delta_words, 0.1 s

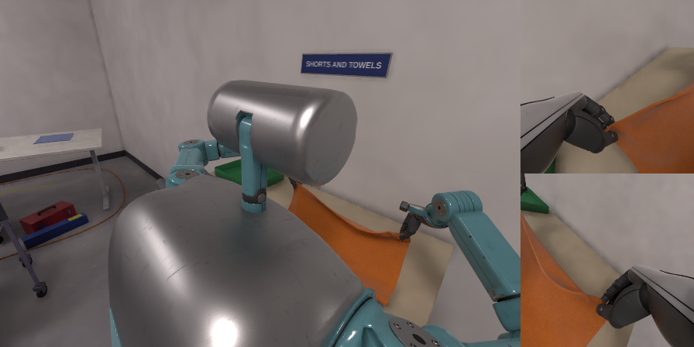R 445 466 565, -18 98 11, 49 -1 87, 0, tips 18 42 122, 19 59 125, 3 56 124. L 157 456 865, 13 98 -16, -76 0 -65, 0, tips 16 -42 123, 25 -54 125, 5 -51 124. Base. Camera 1438, 1 42 91, 100 -2 0

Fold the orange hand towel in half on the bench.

R right 10 down 11 away 8 tipaway 0t500520490i501481492m501493496 L right 9 down 10 away 8 tipaway 0t502475488i495518491m500507496 B500500500
